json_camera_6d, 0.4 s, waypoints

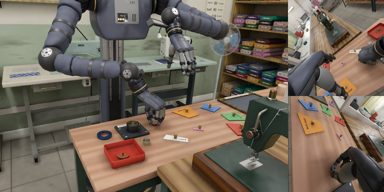R 41 102 890, -4 93 37, 97 13 -22, 6, tips 15 33 125, 15 64 126, 6 44 74, -10 40 66, -21 39 60. L 132 -108 898, -4 93 36, -44 -34 83, 96, tips 15 12 123, 21 -106 124, 4 -106 125, -13 -107 122, -28 -104 102. Camera 434, 4 -93 -36
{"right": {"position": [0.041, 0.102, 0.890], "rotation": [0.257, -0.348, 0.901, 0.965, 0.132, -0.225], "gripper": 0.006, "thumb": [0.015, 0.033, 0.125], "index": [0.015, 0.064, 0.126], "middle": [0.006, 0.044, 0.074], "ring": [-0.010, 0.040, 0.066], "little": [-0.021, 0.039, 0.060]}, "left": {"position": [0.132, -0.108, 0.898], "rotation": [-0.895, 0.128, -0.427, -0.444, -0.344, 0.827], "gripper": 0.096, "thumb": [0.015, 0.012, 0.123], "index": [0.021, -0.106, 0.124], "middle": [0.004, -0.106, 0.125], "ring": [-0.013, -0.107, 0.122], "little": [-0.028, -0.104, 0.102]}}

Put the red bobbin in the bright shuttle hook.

{"right": {"position": [0.042, 0.096, 0.888], "rotation": [0.257, -0.348, 0.901, 0.965, 0.132, -0.224], "gripper": 0.000, "thumb": [0.015, 0.039, 0.123], "index": [0.015, 0.058, 0.124], "middle": [0.006, 0.044, 0.071], "ring": [-0.010, 0.040, 0.063], "little": [-0.021, 0.039, 0.056]}, "left": {"position": [0.132, -0.108, 0.898], "rotation": [-0.895, 0.128, -0.428, -0.444, -0.344, 0.827], "gripper": 0.096, "thumb": [0.015, 0.012, 0.123], "index": [0.021, -0.106, 0.124], "middle": [0.004, -0.106, 0.125], "ring": [-0.013, -0.107, 0.122], "little": [-0.028, -0.104, 0.102]}}
